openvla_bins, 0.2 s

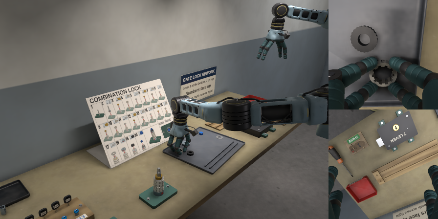R 547 -270 1383, -2 92 39, -95 10 -28, 112, tips 19 -66 131, 19 66 131, -19 66 131, -19 -66 131. L 66 179 1222, -2 92 40, -66 29 -70, 14, tips 19 15 130, 19 -15 130, -19 -15 130, -19 14 130. Base. Camera 660, 2 -92 -39

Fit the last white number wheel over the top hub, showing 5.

128 128 128 128 128 128 255 128 128 128 128 128 128 128 128 128 128 128 128 128 128 128 128 128 128 0 128 127 128 128 127 128 128 130 128 128 127 128 128 128 128
